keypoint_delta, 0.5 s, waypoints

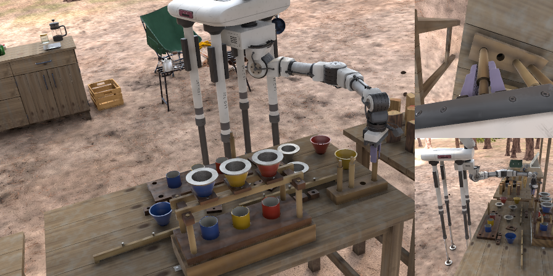R 524 874 1441, 0 100 0, -65 1 -76, 19. Base. Camera 1010, -5 45 89, 99 12 0

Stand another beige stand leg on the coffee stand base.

R435460523495500494506500508 B500500500
